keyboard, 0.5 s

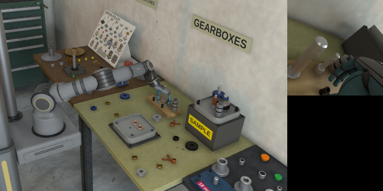R 158 892 1444, 0 100 0, 95 0 -31, 23, tips 13 21 105, 20 57 105, 5 57 105. Base. Camera 947, 3 51 86, 100 -6 0

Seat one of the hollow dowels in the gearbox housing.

> f10
